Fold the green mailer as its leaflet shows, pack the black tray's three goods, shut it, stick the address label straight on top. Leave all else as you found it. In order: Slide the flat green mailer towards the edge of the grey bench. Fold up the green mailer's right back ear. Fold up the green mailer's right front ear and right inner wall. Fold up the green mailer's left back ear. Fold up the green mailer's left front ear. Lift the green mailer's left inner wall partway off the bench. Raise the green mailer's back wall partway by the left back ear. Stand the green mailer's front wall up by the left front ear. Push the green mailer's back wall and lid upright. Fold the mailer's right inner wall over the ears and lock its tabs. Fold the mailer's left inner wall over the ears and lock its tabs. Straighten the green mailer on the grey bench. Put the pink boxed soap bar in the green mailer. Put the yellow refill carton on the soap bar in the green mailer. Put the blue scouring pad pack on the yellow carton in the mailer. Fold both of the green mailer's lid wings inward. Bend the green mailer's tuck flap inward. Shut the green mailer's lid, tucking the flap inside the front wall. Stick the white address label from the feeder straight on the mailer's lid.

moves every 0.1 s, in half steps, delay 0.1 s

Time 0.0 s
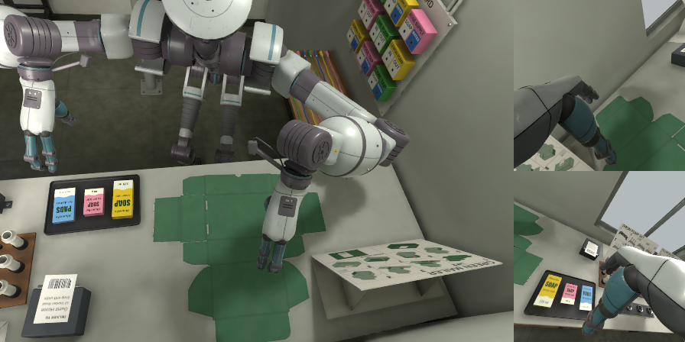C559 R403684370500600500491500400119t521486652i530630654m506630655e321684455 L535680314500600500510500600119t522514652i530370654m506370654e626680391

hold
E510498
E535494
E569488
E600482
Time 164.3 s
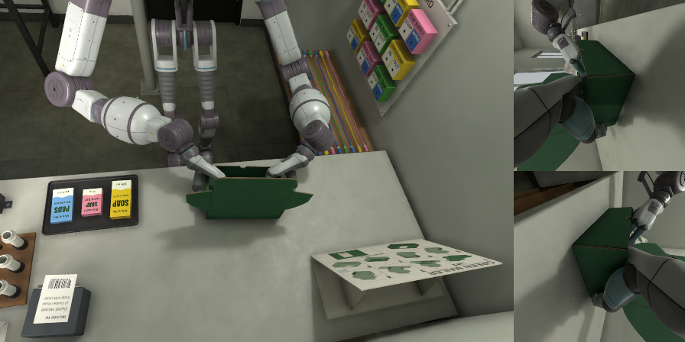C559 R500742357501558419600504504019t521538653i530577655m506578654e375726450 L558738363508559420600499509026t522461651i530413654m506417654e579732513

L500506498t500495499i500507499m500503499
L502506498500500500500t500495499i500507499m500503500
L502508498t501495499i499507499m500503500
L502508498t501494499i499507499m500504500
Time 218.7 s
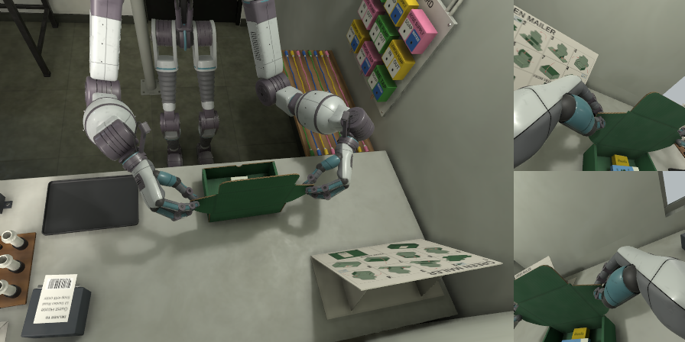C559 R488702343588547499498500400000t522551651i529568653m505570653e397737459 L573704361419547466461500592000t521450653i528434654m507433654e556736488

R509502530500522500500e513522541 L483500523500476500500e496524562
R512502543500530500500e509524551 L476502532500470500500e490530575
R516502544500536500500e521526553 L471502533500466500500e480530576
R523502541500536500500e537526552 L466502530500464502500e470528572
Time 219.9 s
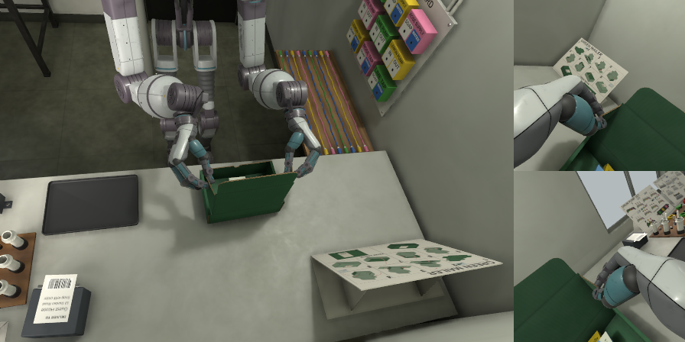C559 R497702359565547440433500426000t524549652i529570653m506567652e417747481 L559704372462547420410500543000t523452653i528433654m506435653e535749517

R543502508502518500500t501531485m501494498e528490471 L456504488502482500500e471502490
R544504504502512500500t502530486m501492497e520488471 L458504484502488502500e484500489
R536504501502504498500t501523490i501484494m501494497e508490471 L465504483500496502500t501472488i501520492m500508496e503498493
R508504501502494498500t499508497i500494498m500497499e462492466 L491504492500506502500t500490497i501508498m500503499e557496509
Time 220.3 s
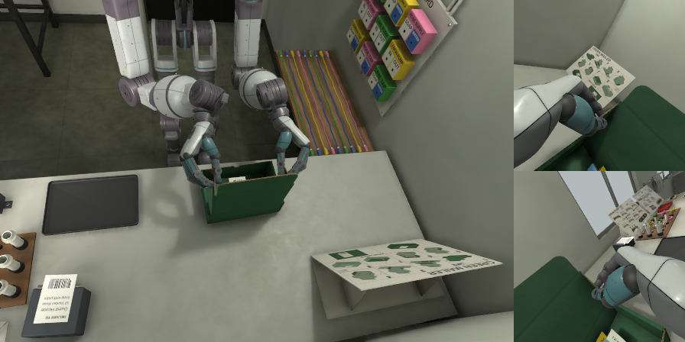C559 R502702360554547430421499439002t526549652i528573654m506569653e424745477 L554703372476547415404501527000t524453654i528431655m506434653e528749516

R480504498502486498500t499500500i500498500m500499500e416490460 L520506502501514504500t499499500i500501500m500501500e609488525
R465504493502486498500i500499500m500500499e401486455 L534502504t498500500i499500500m501499500e621482527
R461504489t499499500e410482459 L540502504t499500499m500498500e590484519
R461502489t499499500i500501500m500502500e435486476 L540502505t499501499i499499499m500498500
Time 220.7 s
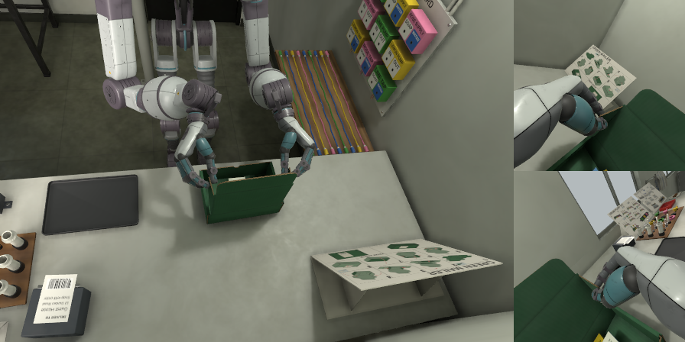C559 R497702359557547432423500436002t525548653i529572654m506569652e411743470 L559704372473547416405500531001t524454654i529431655m506434653e543748519

R462498497t500497500i500503500m499504501e454494495 L539500511t499503500i499497500m500497500
R453498522t499491500i500508500m499509501e464508528 L538498538500502500500t499507500i500493500m500493500
R442498540t499495500i500503500m500503501e462514550 L540496558t498503500i501498500m500496500
R430486517t498494501i501505501m500504501e452504530 L559486544t499504500i501497500m500495501
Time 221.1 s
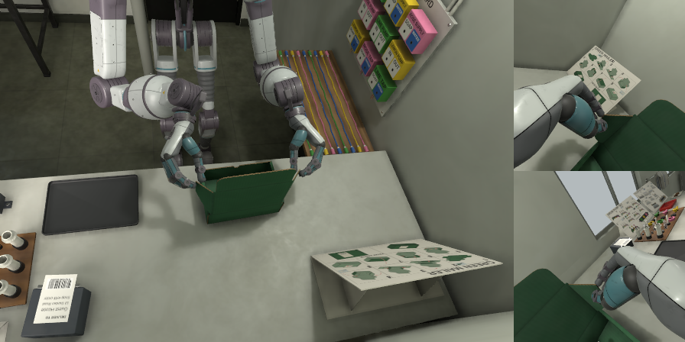C559 R488703361558547434424501434014t524542652i529578654m505575653e400742469 L567704377471547417405500533011t523458653i528426655m506428653e552746524

R427478476t498496501i501504501m501503501e448488494 L576480506t499501500i501499500
R449490437t498493501i501508501m500507501e467482469 L571488460t499504500i501495500m500495501
R478500423t499491500i500510500m500509500e491482460 L551500436t499507500i501492500m500492500
R494502446t499489500i500511500m500510500 L525504454t499509500i500490500m500490500
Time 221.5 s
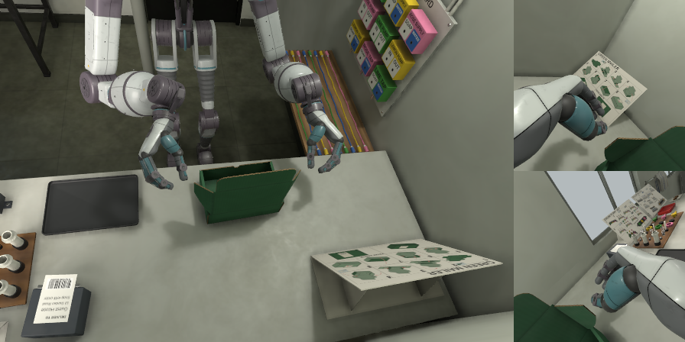C559 R475699354558547434425501434026t522536654i530584655m506581654e391741470 L581701376471547417406500533018t522461653i529423655m506423655e563742527

Ri500506500 Lt500511500i500489500m500489500
Ri500502500
Ri500499500
Ri500498500
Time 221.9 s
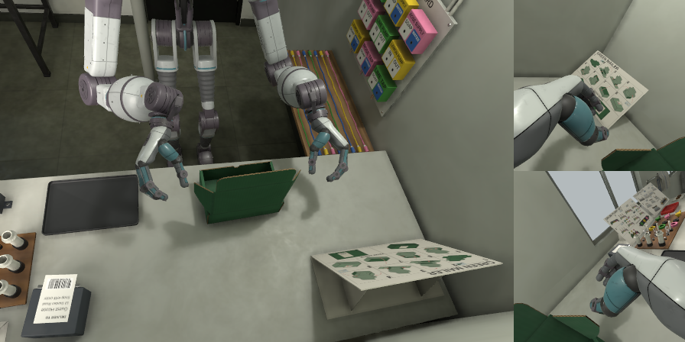C559 R475699350558547434425500434043t521527653i530592655m506589654e391739466 L583701373471547417406500533041t521473653i530411655m506411655e565741522

Ri500498500
R501504496i500498500 L501502496
R501502496 L501502496
R500502498 L500502498
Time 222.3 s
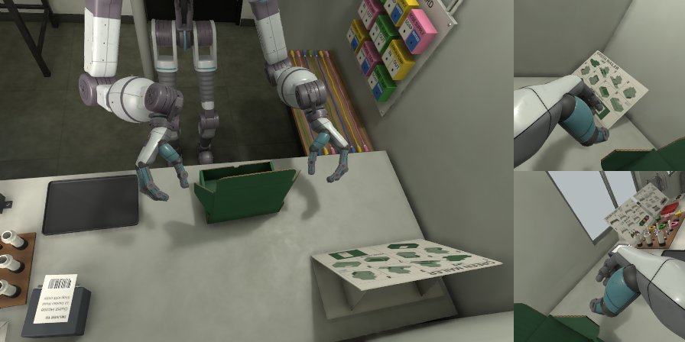C559 R475700350558547434424500434042t521526653i529589655m506589654e391740466 L583701372471547417405500533042t521473653i530411655m506411655e564741522

hold
hold
hold
R505500472496496499500t500498500i500502500m500502500 L495502485496496499500t500502500i500498500m500498500
R512502449492492499500t500499500 L489502471492492499500t500501500i500499500m500499500
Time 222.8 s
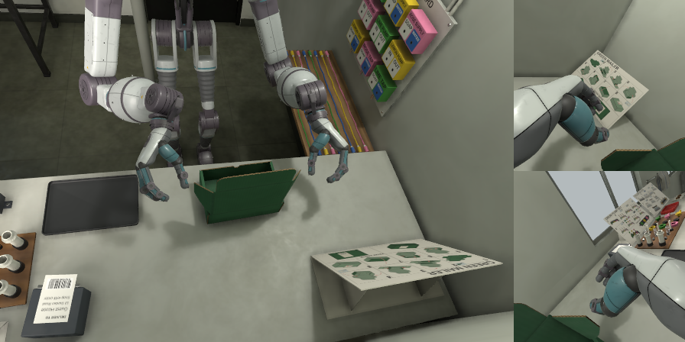C559 R475700349558547433424500434042t521526653i529589655m506589654e391740466 L583701372471547417405500533042t521473653i530411655m506411655e564741521

R519504463t500498500i500503500m500503500e500492480 L477502471t500503500i500498500m500497500
R526504493498496500500i500501500m500501500 L468502484t500501500i500499500m500499500
R528498511498494500500t500497500i500502500m500502500 L468500498500502500500t500503500i500498500m500498500
R526498515500490500500t500499500i500501500m500501500 L470500507500508500500t500501500
